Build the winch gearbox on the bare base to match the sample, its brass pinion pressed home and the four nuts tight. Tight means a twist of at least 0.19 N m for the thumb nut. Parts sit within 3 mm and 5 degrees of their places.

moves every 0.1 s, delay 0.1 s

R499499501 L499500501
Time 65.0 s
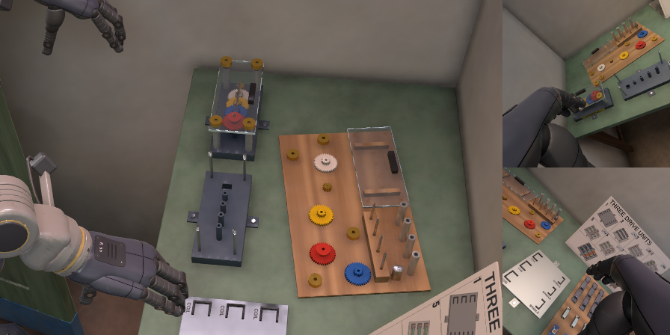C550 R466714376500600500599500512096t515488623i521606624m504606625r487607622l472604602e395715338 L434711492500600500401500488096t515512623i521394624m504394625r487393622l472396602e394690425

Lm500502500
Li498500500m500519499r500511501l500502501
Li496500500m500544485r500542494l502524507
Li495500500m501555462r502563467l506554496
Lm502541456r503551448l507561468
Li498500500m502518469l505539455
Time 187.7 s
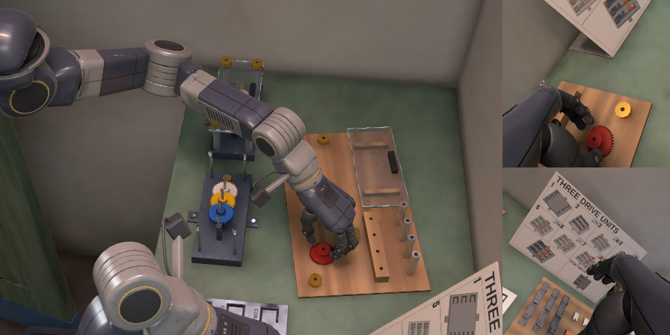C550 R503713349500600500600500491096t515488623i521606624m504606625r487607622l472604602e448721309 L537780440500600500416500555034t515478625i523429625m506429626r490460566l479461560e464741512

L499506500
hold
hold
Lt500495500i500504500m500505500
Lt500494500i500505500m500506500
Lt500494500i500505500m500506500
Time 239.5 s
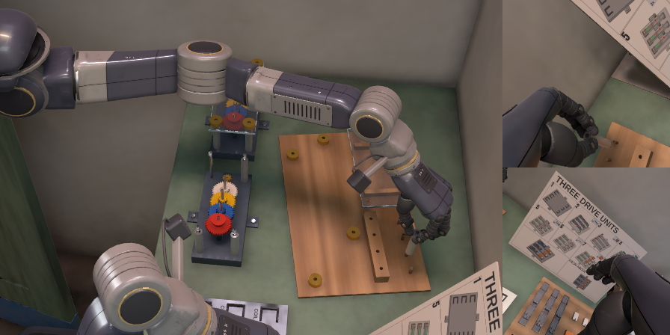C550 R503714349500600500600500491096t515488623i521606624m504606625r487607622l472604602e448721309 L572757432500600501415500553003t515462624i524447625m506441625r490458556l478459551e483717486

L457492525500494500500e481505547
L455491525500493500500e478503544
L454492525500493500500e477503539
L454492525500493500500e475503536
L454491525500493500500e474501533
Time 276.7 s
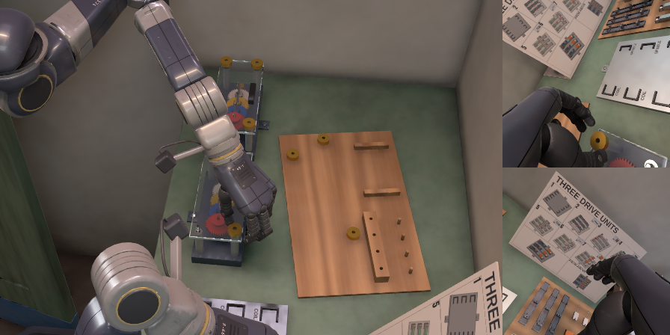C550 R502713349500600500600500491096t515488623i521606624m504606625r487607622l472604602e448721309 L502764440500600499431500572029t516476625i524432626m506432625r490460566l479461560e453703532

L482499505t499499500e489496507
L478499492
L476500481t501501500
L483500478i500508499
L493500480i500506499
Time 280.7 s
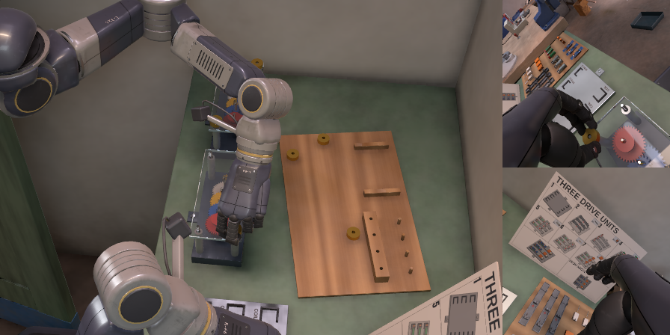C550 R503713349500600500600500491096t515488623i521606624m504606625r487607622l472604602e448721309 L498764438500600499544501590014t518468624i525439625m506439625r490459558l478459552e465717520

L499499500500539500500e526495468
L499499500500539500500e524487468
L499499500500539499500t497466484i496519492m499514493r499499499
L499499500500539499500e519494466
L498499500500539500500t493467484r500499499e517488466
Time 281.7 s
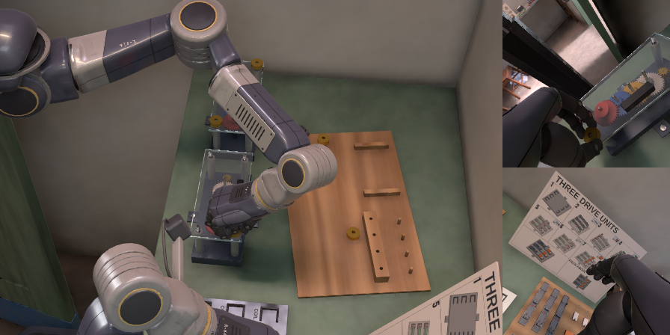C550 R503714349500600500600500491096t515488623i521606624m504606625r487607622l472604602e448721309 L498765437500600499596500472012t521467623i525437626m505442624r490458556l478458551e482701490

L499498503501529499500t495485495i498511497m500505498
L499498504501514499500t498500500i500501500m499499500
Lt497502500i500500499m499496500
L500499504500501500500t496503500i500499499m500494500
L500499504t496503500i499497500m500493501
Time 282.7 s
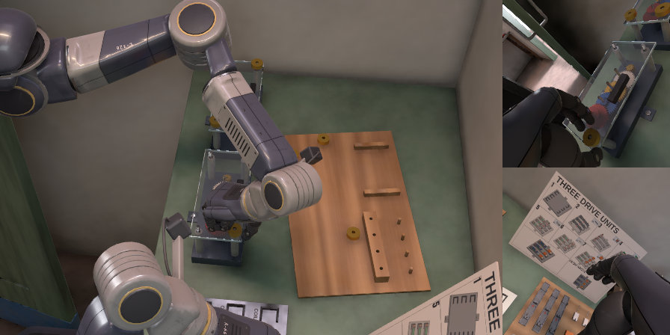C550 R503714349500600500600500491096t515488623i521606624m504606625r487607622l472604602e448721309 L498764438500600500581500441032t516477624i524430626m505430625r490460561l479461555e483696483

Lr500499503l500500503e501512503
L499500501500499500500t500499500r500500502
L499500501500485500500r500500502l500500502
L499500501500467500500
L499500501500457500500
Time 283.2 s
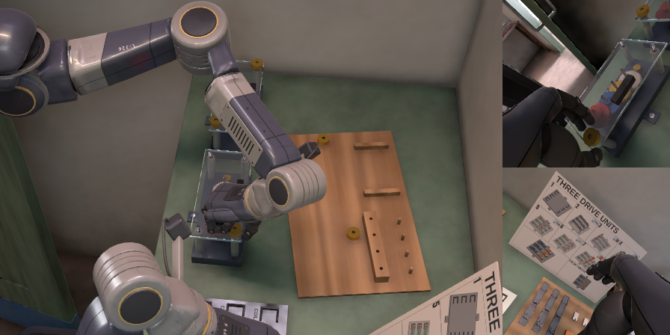C550 R503714349500600500600500491096t515488623i521606624m504606625r487607622l472604602e448721309 L498764437500600500593500463031t516476625i524430626m506430625r490460566l479461559e483701487

L499499501500455500500t499500500e493506527
L499499501499456500500
L499500501499456500500e487503534
L499500501500456500500
L499499501500456500500e480499537
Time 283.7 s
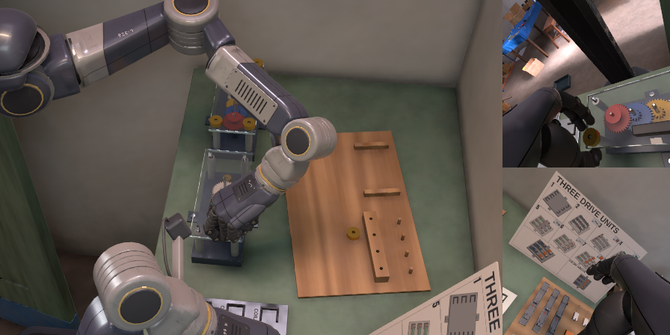C550 R503714349500600500600500491096t515488623i521606624m504606625r487607622l472604602e448721309 L498765438500600500593500538031t515476624i524430626m506430625r490459566l479461560e479703501

L499499501499455500500
L499499501500455500500e475495535
L499499500500456500500
L499499500499457499500t500502500i500498500m500498500e474484526
L499493501499471499500
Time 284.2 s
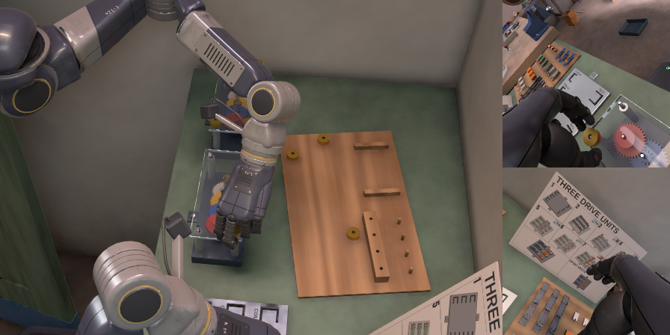C550 R503713349500600500600500491096t515488623i521606624m504606625r487607622l472604602e448721309 L498764437500600500532500595031t515476624i524430626m506430625r490459566l479461560e466701520

L499486503500489500500t500501500
L503484510500494500500
L508487518500491500500
L511494528500487500500e483506515
L514502535500484500500
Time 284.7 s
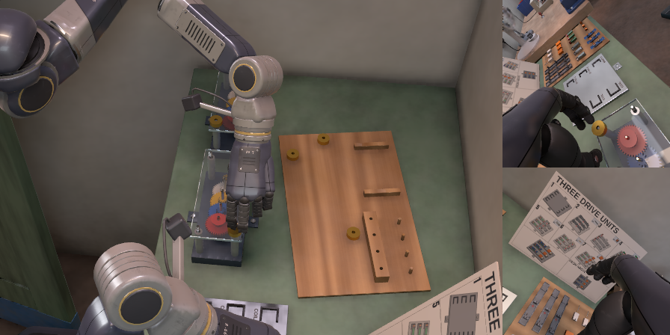C550 R503714349500600500600500491096t515488623i521606624m504606625r487607622l472604602e448721309 L501758445500600500502500600034t515478625i524428626m506428625r490459566l479461560e455696529

L516506538500482500500
L517507538500482500500
L517507537501482500500e483499510
L517507537501482499500e486496507
L517507537501482499500e486498507
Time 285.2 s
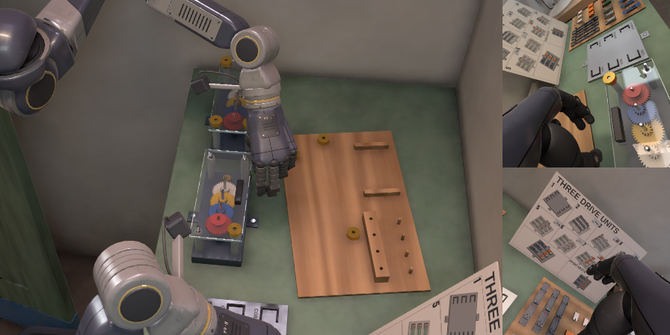C550 R503713349500600500600500491096t515488623i521606624m504606625r487607622l472604602e448721309 L511762466500600500468500595034t515478625i524428626m506428625r490459566l479461560e444697536

L516507538500482500500e488501506
L516506537500482500500e489500505
L517507537500482499500e491501504
L517507536501482499500e493501503
L515508535501483500500e495500502
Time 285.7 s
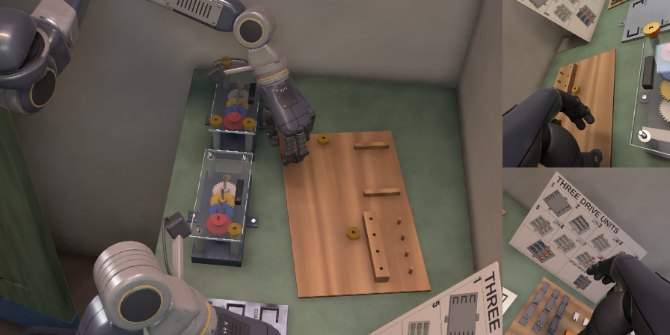C550 R503713349500600500600500491096t515488623i521606624m504606625r487607622l472604602e448721309 L520766485500600500440501580034t515478625i524428626m506428625r490459566l479461560e438697539

L513515529500486500500e499504501
L510522522500489500500
L505523513501494500500
L501518505
L500511500500499499500
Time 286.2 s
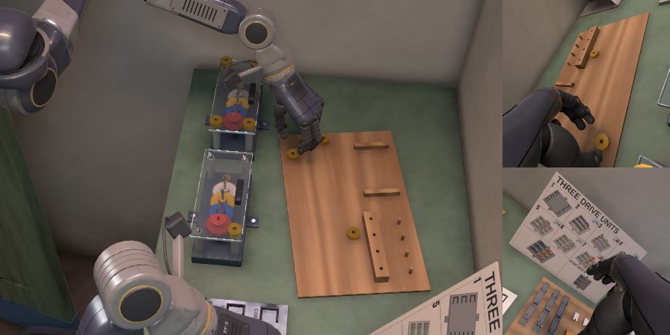C550 R503713349500600500600500491096t515488623i521606624m504606625r487607622l472604602e448721309 L526777498500600500425500566034t515478625i524428626m506428625r490459566l479461560e438702540

L499505499
hold
L499499500
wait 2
L499506500500501500500
L499512499
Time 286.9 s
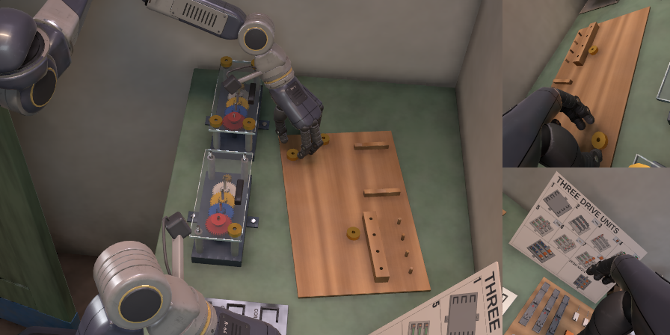C550 R503713349500600500600500491096t515488623i521606624m504606625r487607622l472604602e448721309 L526778498500600500425500566034t515478625i524428626m506428625r490459566l479461560e438703540

L499513499
L499511499e505503498
Le503502499
hold
L499500500
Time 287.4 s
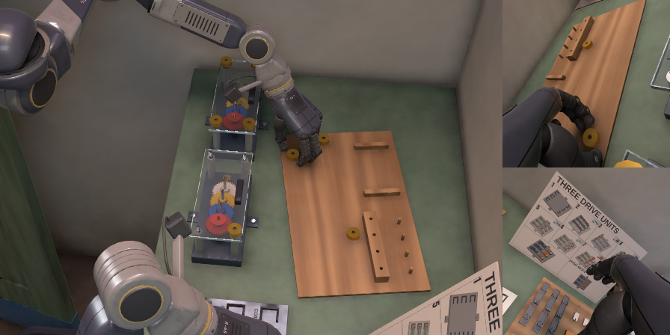C550 R503713349500600500600500491096t515488623i521606624m504606625r487607622l472604602e448721309 L526784497500600500425500566034t515478625i524428626m506428625r490459566l479461560e439707540

Lt500495500i500506500m500504500
L499499500t500494500m500505500
Li500507500m500505500
Lt500495500i500507500m500505500
Lt500495500i500507500m500505500
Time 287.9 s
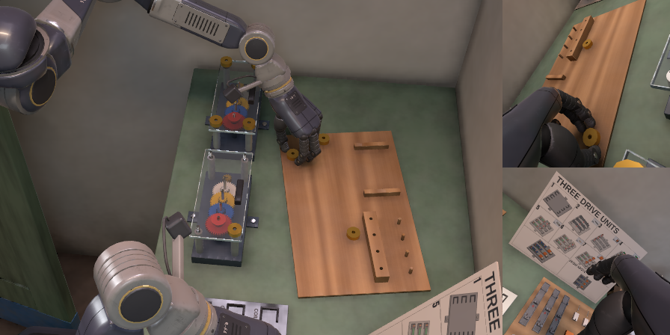C550 R503713349500600500600500491096t515488623i521606624m504606625r487607622l472604602e448721309 L526784498500600500425500566024t515473625i524434626m506433625r490459566l479461560e439707540

Li500507500m500505500
Lt500501500i499501499m500506500
Lt501495498i499504498m500502499
Lt501489497i499506498m500502498r500500498l500500498
Li499505499r500500497l501500497
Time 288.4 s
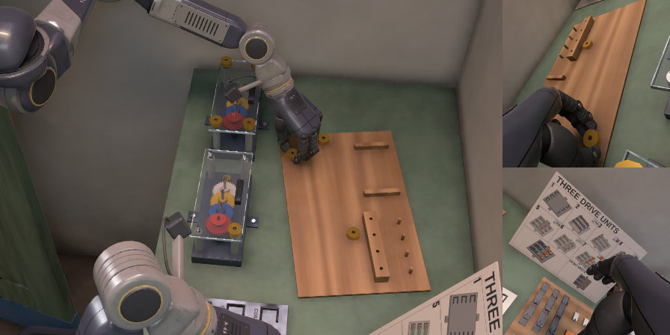C550 R503713349500600500600500491096t515488623i521606624m504606625r487607622l472604602e448721309 L526784497500600500425500566019t514473625i524439626m506439626r490459566l479461560e439707540

Lt501491498
Lt502493498r500500497l501500498
Lr500500497l500500498
Ll500500498
Lt501492498r500499497l500500498
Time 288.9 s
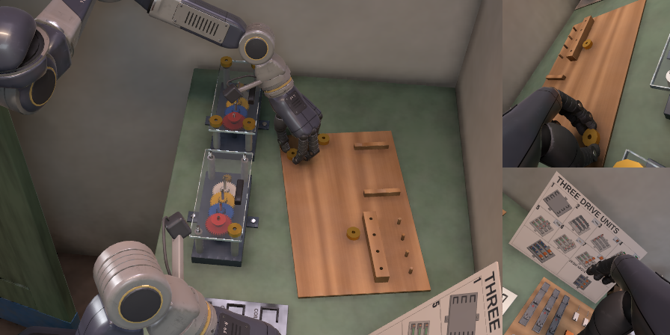C550 R503713349500600500600500491096t515488623i521606624m504606625r487607622l472604602e448721309 L526784498500600500425500566018t515471624i524439626m506437625r490460562l479460556e439707540

Ll500499498
Re500500499 Le499512501
L499499499r499499499l500499499e496526501
Lt501491498i499506498m500503499r499499499l500499499e493530501
Le493532499
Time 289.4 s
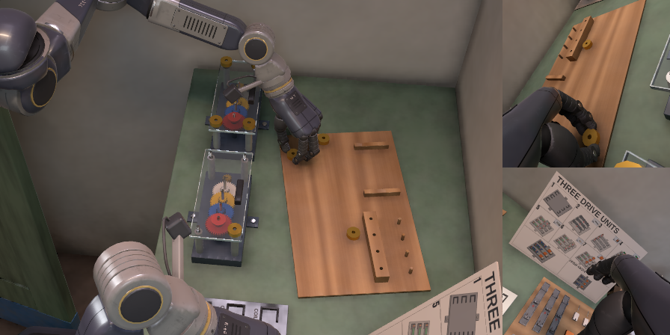C550 R503713349500600500600500491096t515488623i521606624m504606625r487607622l472604602e448720309 L526784497500600500425500566018t514471624i524439626m506437625r490458558l479459553e437712540

Lr500499499e495535496
Ll500500499e497536493
L499495500e499528493
L499489500r500500499e501510497
L498477499t502490498m500504499
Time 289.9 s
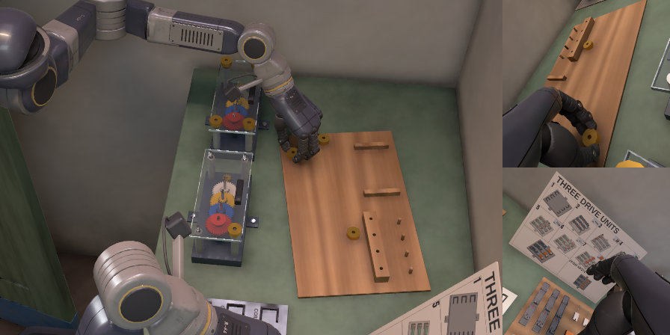C550 R503713349500600500600500491096t515488623i521606624m504606625r487607622l472604602e448720308 L526783497500600500425500566017t514471624i524439626m506437625r490457557l478459552e434730538

L498464499
L495463497500498500500r500499499
L493473495500494500500
L492483495500489500500
L492488495500484500500e492486505
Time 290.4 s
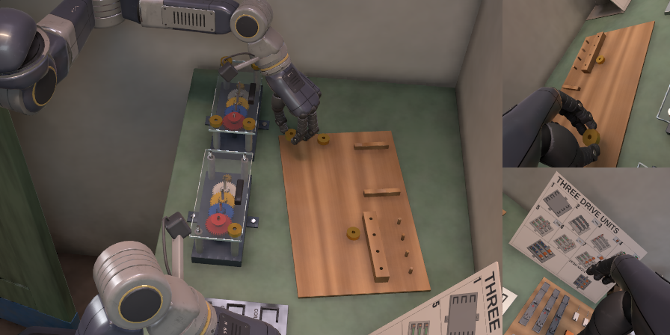C550 R503713349500600500600500491096t515488623i521606624m504606625r487607622l472604602e448720309 L524767496500600500419500559017t514470624i524439626m506437625r490457556l478459552e432723541

L491491494500482500500e492484505
L490493494500482500500e493485504
L490493494500482500500e495487503
L489494494500482500500e497488502
L489494493500482500500e498489502
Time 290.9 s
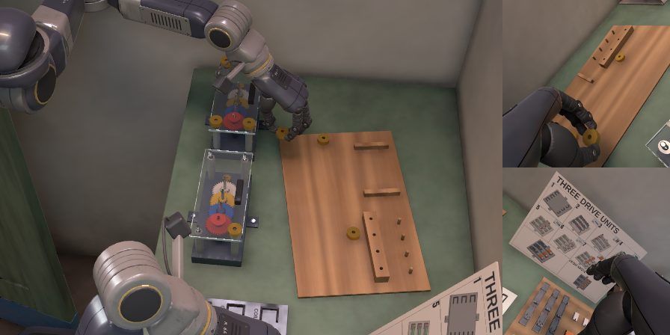C550 R503714349500600500600500491096t515488623i521606624m504606625r487607622l472604602e448720308 L519763493500600501405500531017t514470624i524439626m506437625r490457556l478459552e428716543

L489494493500483501500e501490501
L489494493500482501500e504492500
L489494493500482500500e506493499
L489494493500482500500e509491498
L489494493500482500500
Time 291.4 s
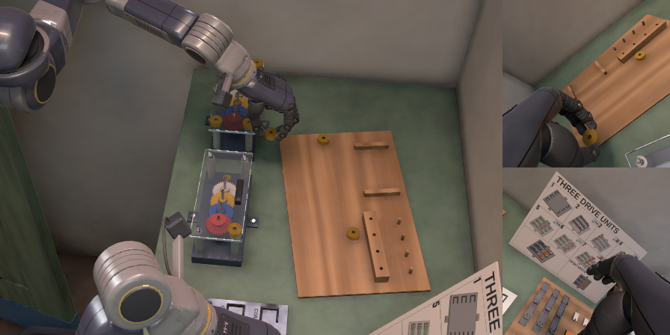C550 R503714349500600500600500491096t515488623i521606624m504606625r487607622l472604602e448720308 L513760489500600500400500494017t515470624i524439626m506437625r490457556l478459552e429710543

L489494493500482500500
L489493493500482500500
L488494493500482500500
L488494494500482500500e519492492
L489494494500482500500e519491493
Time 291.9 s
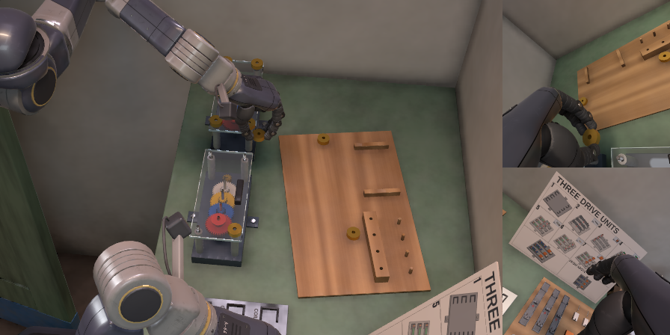C550 R503713349500600500600500491096t515488623i521606624m504606625r487607622l472604602e448720309 L507757486500600500408500461017t515470624i524439626m506437625r490457556l478459552e437707540

L489494493500483500500e520487491
L490495493500483500500e522486488
L491498495500482501500e522492488
L493502496500487501500
L495507497500494500500
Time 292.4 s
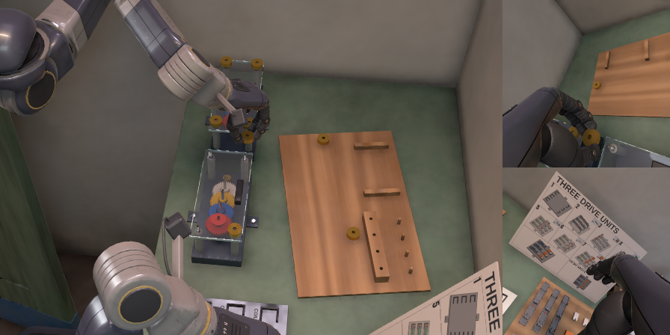C550 R503713349500600500600500491096t515488623i521606624m504606625r487607622l472604602e448720309 L503755483500600500424500436017t515470624i524439626m506437625r490457556l478459552e445702536

L496507499500498500500
L498504499
hold
L499500500
hold
hold
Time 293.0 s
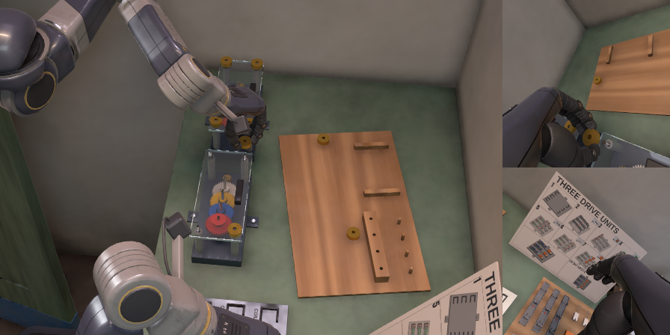C550 R503713349500600500600500491096t515488623i521606624m504606625r487607622l472604602e448720309 L502758482500600500426500433017t515470624i524439626m506437625r490457556l478459552e448703535

hold
L499502497
L499504495
L499505495
L499505495
L499504497
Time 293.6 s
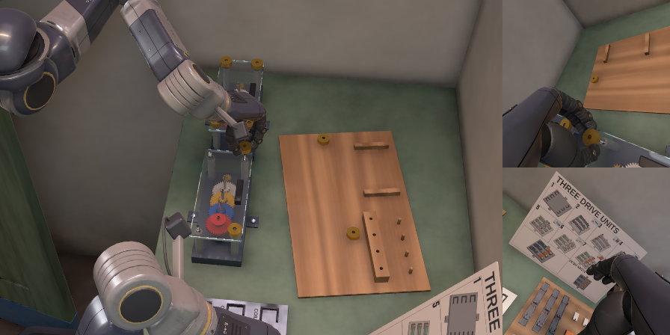C550 R503713349500600500600500491096t515488623i521606624m504606625r487607622l472604602e448720309 L502760480500600500426500433017t515470624i524439626m506437625r490457556l478459552e450705534

L499503499
L499503500
L499504500
hold
hold
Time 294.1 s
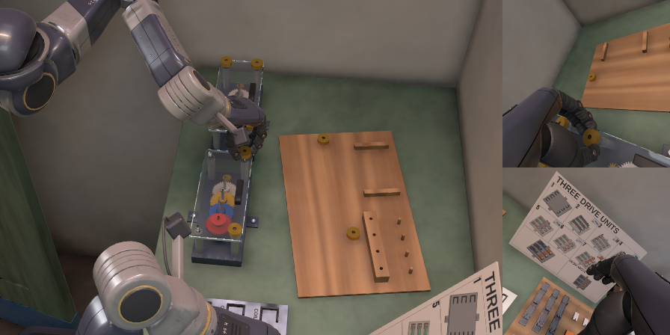C550 R503713349500600500600500491096t515488623i521606624m504606625r487607622l472604602e448720309 L502762480500600500426500433017t515470624i524439626m506437625r490457556l478459552e450706534

hold
L499501500
L499503500500504500500
L499503500500522500500e477496514
L499501501500541500500
L498500501500548500500e446496523
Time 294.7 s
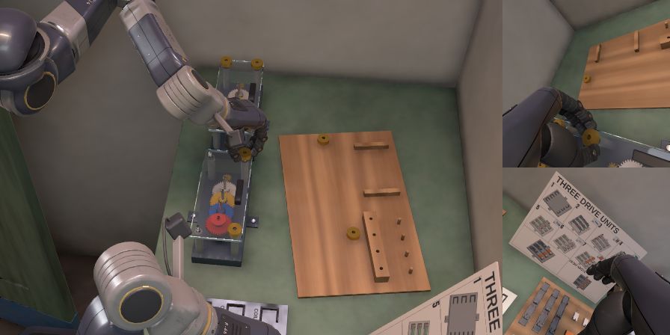C550 R503714349500600500600500491096t515488623i521606624m504606625r487607622l472604602e448720309 L502763480500600500417500445017t515471625i524439626m506438625r490457556l478459552e446706536

L498500500500549500500e450491516
L498500500499544500500e461486509
L499500500499538500500
L499500500499535499500t499492498i500505499l500500499
L499499500499523499500t500497499i500502499m500501499l500500499
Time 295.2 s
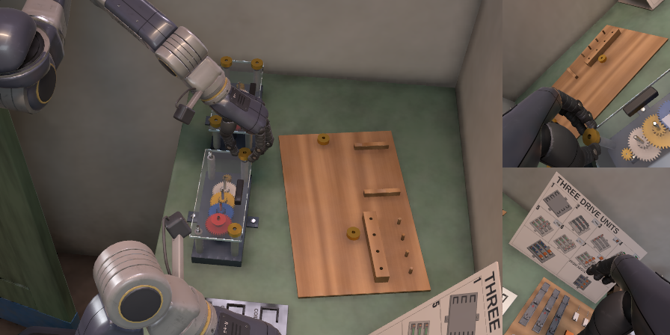C550 R503713349500600500600500491096t515488623i521606624m504606625r487607622l472604602e448720309 L502764480499600501403499526017t516470625i524439626m506437625r490457556l478459552e423700544

Lt500501500i500499500m500499500l500500501
L499500500500502500500t500502500i499498500m500498500l500500501
Lt500503500i499497500m500497500
Lt500504500i500496500m500496500
Li500496500
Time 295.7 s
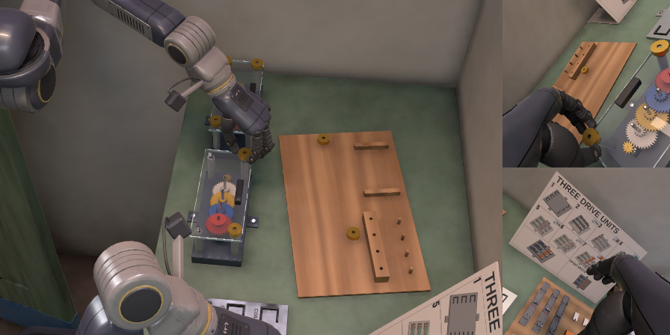C550 R503713349500600500600500491096t515488623i521606624m504606625r487607622l472604602e448720309 L502763480500600500411500545023t516473625i524436626m506435625r490457556l478459552e421702544

Lt500501500i500496500r500500503l500500501
Li500498500r500502506l501502505
Lr500501504l501501504
Lt499499500r500502505
L499499500r500502503l500500502
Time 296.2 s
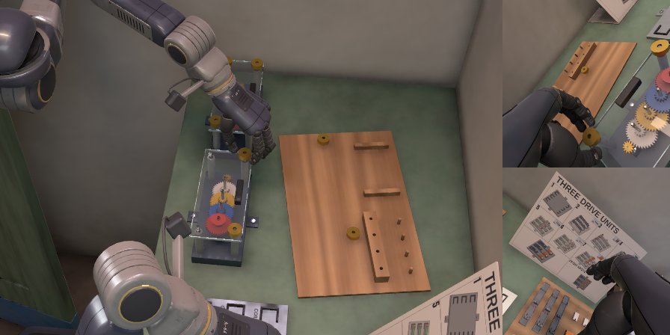C550 R503713349500600500600500491096t515488623i521606624m504606625r487607622l472604602e448720309 L502764480500600500411500545028t516475625i524432626m506432625r490458561l478460556e421702544

Lr500502503
L499499499r500500502l500500502
L502499492r500500502
L505500485l501500501e519497496
L509500497e511496498
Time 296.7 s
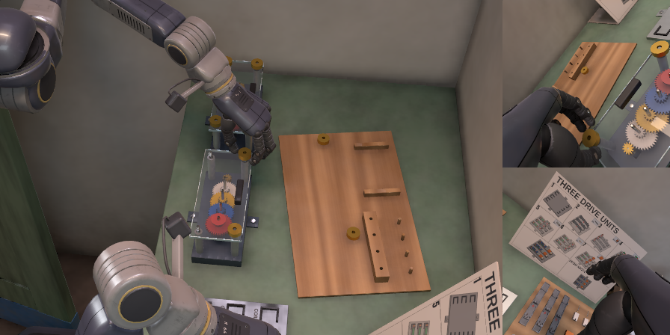C550 R502713349500600500600500491096t515488623i521606624m504606625r487607622l472604602e448720309 L502763479500600500411500545028t515474625i524432626m506432625r490460565l478460558e422702544

L512499515i500501499l501500501
L506499523t499493499l500501501
L498499522t496490498
L489500512
L482500501t499499500
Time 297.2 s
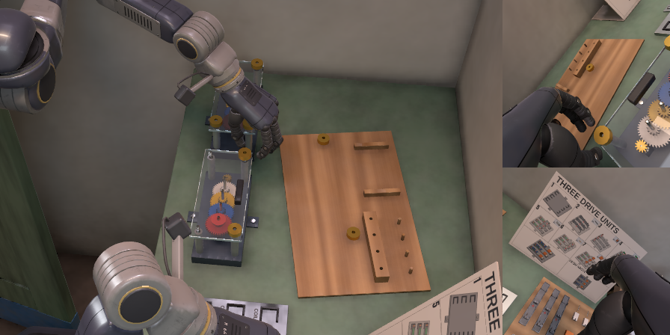C550 R503713349500600500600500491096t515488623i521606624m504606625r487607622l472604602e448720309 L505763484500600500411500545027t515474625i524433625m506432625r490460566l479461559e421703544

L481499488t500502501
L483499477e505493499
L489500473t500501500e515493498
L498500477i500507500e521497497
L508500487i500502500m501506498e522500496
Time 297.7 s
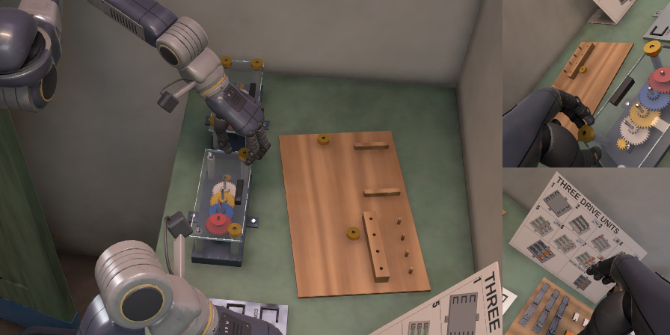C550 R503713349500600500600500491096t515488623i521606624m504606625r487607622l472604602e448720309 L499763478500600500411500545030t515474625i524431625m506427627r490460566l478461559e419701544

L516500498i499500500m500502499e516501498
L517500511i500499500
L514500522i500499500m500499500
L507499526
L499499524t491493499
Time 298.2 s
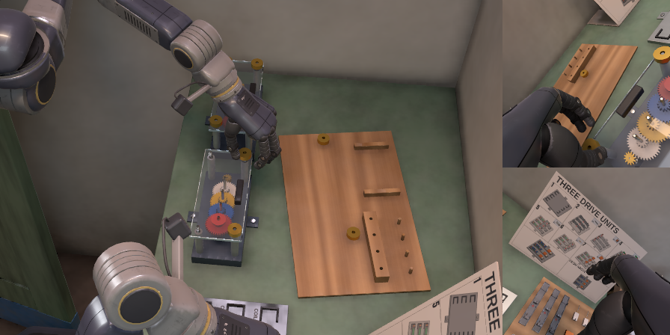C550 R502713349500600500600500491096t515488623i521606624m504606625r487607622l472604602e448720309 L505764479499600500411499545032t523480625i524433625m506433625r490460566l478461559e424702544

L489500513t495493499
L482500502t499498499e484498502
L481499488t501500500e494493500
L483499476e504493500
L489500473i500508499e516496497
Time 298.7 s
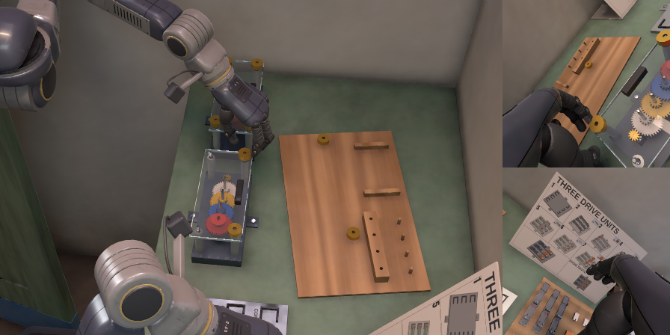C550 R503713349500600500600500491096t515488623i521606624m504606625r487607622l472604602e448720309 L501763484501600500411501545029t514473624i523426626m506432625r490460566l478461559e416702545

L498500477t500501500i500508499m500504499e521498497
L508500487i500502500m500507499e521500497
L516500498i500499500m500502500
L517500511
L514499522
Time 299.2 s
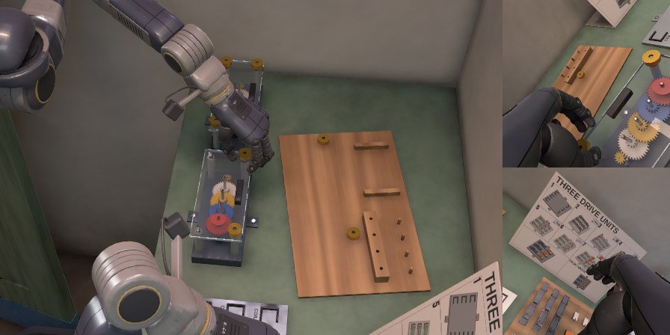C550 R502713349500600500600500491096t515488623i521606624m504606625r487607622l472604602e448720308 L503764476500600500411500545027t516475624i524433625m506433625r490460566l478461559e425701544

L507499526
L499499524t491493499
L489500512t496494499e482499503
L482500501t500498500e484496502
L481499488t501500500e494495500
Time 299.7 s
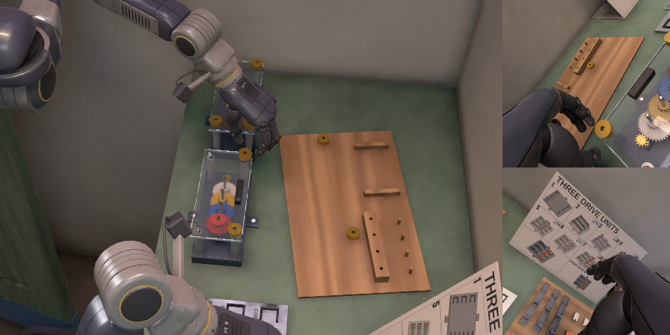C550 R503714349500600500600500491096t515488623i521606624m504606625r487607622l472604602e448720309 L504764485500600500411500545027t514474624i524432625m506433625r490460566l478461559e419703545

L483499477e505495499
L489500473i501508499e515497498
L497500476i500508499e521498497
L508500487i500502500m501506499e522500496
L516499498i500499500e516502498
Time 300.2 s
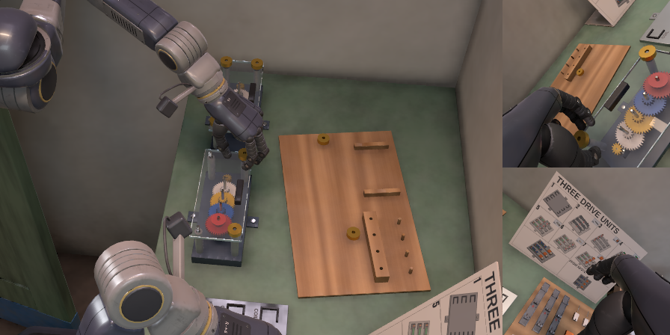C550 R503713349500600500600500491096t515488623i521606624m504606625r487607622l472604602e448720309 L499764476500600500411500545027t515474624i524433625m506431626r490460566l478461559e421700544

L517500511m499500500e507503499
L515500522m500499500e496504502
L507500526m500499500e488504503
L499500524t491493499
L490500513t495494499
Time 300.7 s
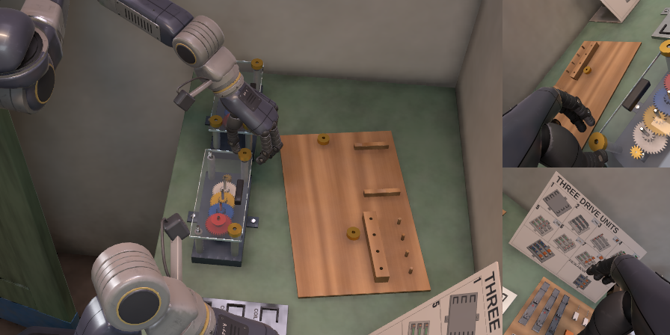C550 R502713349500600500600500491096t515488623i521606624m504606625r487607622l472604602e448720308 L505764482500600500411500545032t518479625i524432625m506432625r490460566l478461559e423702544

L482499502t499499500
L481498488t501500500
L483499477
L489500473i500508499e515495498
L498500477i499508499e521495497
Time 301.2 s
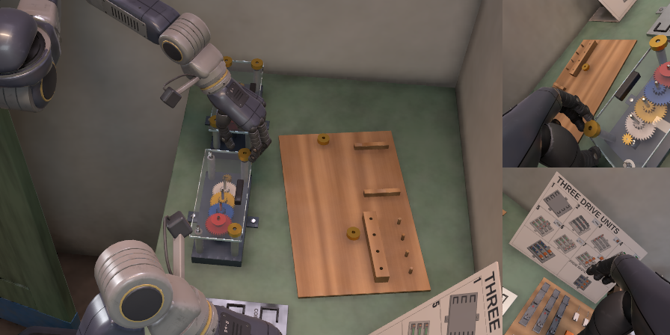C550 R503713349500600500600500491096t515488623i521606624m504606625r487607622l472604602e448720309 L499764481501600500411501545031t515474624i524427626m506428626r490460566l478461559e417702545

L508500487i500502499m500506498e522499496
L515500498i500499500e518501496
L517500511
L515499522m500500501
L507499526
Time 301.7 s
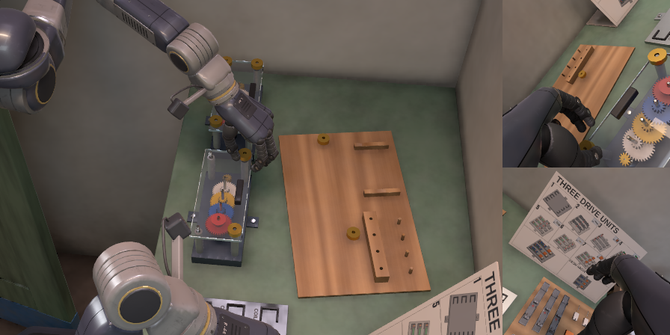C550 R503714349500600500600500491096t515488623i521606624m504606625r487607622l472604602e448720309 L504764476499600500411499545028t519476625i524432625m506433625r490460566l478461559e425701543

L499500524t491494499
L489500512t495494499
L482499501t499499500e484497502
L481499488e494494500
L483500477e505493499
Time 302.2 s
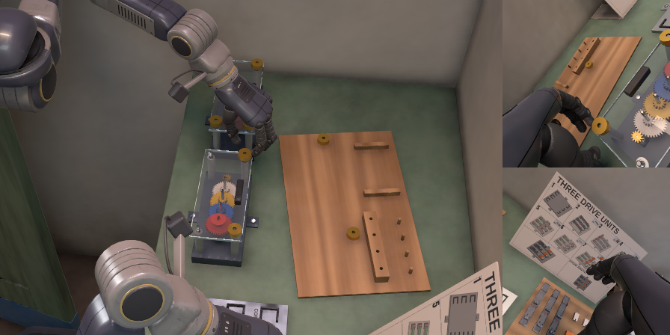C550 R503713349500600500600500491096t515488623i521606624m504606625r487607622l472604602e448720309 L502764485500600500411500545027t514474624i523430626m506433626r490460566l478461559e417702545

L489500473t501500500i501508499
L497500476i500508499m501504498
L501499486i500502500m501506498
Lm500502499
Li500498500m499500500
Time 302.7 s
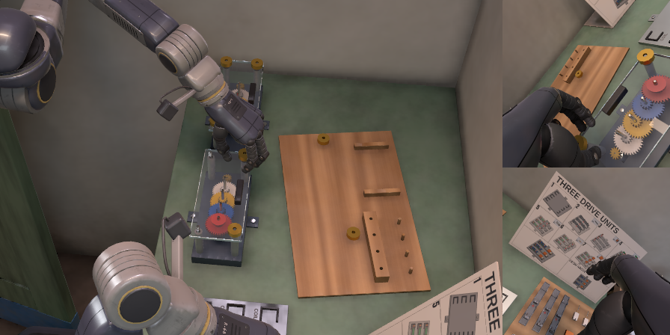C550 R502713349500600500600500491096t515488623i521606624m504606625r487607622l472604602e448720308 L499764475500600500411500545026t515474624i524434625m507432625r490460566l478461559e423700544

L500500500i500499500m500499500
hold
L506500500
L513500503
L516499512
